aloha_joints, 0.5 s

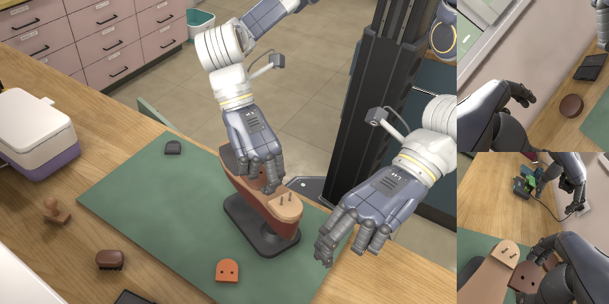R joints -6 80 -42 45 69 -82 -36, 596 107 207, 2 2 -100, 22 97 3, 47, tips 16 15 124, 24 77 126, 6 77 125, -10 41 60, -22 40 54. L joints 64 98 -88 90 71 -41 23, 629 307 229, 34 6 -94, -92 23 -31, 75, tips 15 -2 124, 23 -91 126, 7 -91 125, -10 -40 66, -22 -39 60. Torso joints 554. Base. Camera 969 412 718, -51 -52 -69, -72 69 0
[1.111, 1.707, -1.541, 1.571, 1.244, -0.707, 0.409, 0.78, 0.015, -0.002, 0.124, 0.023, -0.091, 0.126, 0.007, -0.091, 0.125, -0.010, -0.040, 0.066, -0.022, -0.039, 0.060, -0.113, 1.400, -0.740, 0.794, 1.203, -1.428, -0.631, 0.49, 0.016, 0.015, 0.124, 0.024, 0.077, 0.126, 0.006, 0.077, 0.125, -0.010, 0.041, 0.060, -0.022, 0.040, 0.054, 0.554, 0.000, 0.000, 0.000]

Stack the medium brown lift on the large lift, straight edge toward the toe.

[1.111, 1.707, -1.541, 1.571, 1.244, -0.708, 0.409, 0.78, 0.015, -0.002, 0.124, 0.023, -0.091, 0.126, 0.007, -0.092, 0.125, -0.010, -0.040, 0.066, -0.021, -0.039, 0.060, -0.200, 1.464, -0.738, 0.616, 1.207, -1.419, -0.685, 0.33, 0.016, 0.020, 0.124, 0.023, 0.074, 0.125, 0.006, 0.075, 0.125, -0.010, 0.041, 0.060, -0.021, 0.040, 0.054, 0.554, 0.000, 0.000, 0.000]
